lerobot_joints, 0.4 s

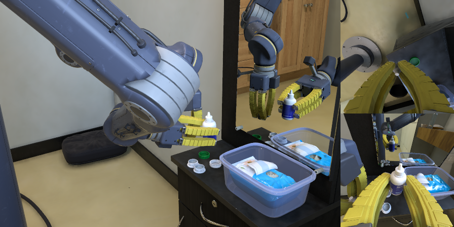R joints 47 16 -114 90 -1 -101 -31, 568 -29 127, 96 6 -29, 6 -100 0, 32. L joints 30 12 -49 79 67 -113 -18, 535 86 59, -1 0 -100, 99 -15 -1, 4. Camera 199 -868 568, 27 88 -39, 95 -31 -3
{"right_j1.pos": 47.0, "right_j2.pos": 16.4, "right_j3.pos": -113.9, "right_j4.pos": 89.9, "right_j5.pos": -0.9, "right_j6.pos": -101.1, "right_j7.pos": -30.9, "right_grip.pos": 29, "left_j1.pos": 29.8, "left_j2.pos": 12.4, "left_j3.pos": -49.0, "left_j4.pos": 79.5, "left_j5.pos": 67.2, "left_j6.pos": -112.7, "left_j7.pos": -18.1, "left_grip.pos": 4}

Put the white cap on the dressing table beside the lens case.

{"right_j1.pos": 47.0, "right_j2.pos": 16.5, "right_j3.pos": -113.9, "right_j4.pos": 89.9, "right_j5.pos": -0.9, "right_j6.pos": -101.0, "right_j7.pos": -30.9, "right_grip.pos": 0, "left_j1.pos": 29.0, "left_j2.pos": 11.2, "left_j3.pos": -50.5, "left_j4.pos": 71.9, "left_j5.pos": 60.8, "left_j6.pos": -101.8, "left_j7.pos": -25.4, "left_grip.pos": 20}
